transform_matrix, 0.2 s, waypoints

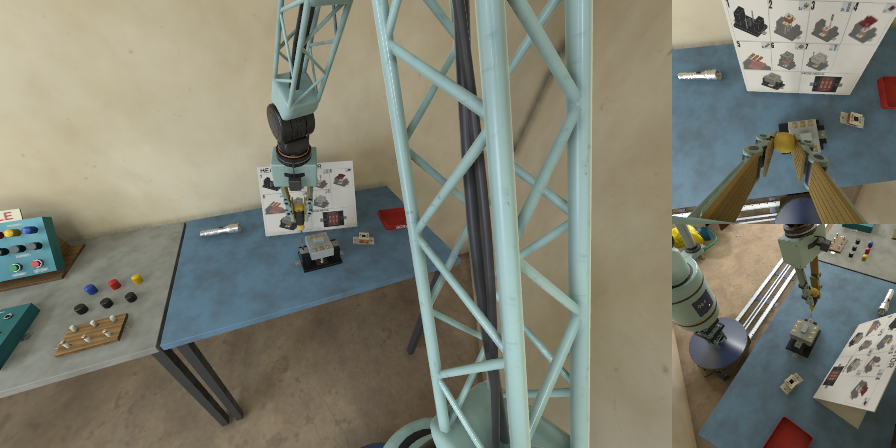R 741 62 240, 26 -3 -96, -27 -96 -4, 31. Base. Head -20 38. Camera 61 180 725, 74 -27 -61, -34 -94 0
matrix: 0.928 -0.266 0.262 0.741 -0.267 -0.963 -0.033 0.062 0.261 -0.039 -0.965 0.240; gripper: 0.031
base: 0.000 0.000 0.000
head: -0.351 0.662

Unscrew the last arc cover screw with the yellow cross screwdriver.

matrix: 0.961 -0.078 0.265 0.742 -0.082 -0.997 0.003 0.061 0.264 -0.025 -0.964 0.238; gripper: 0.000
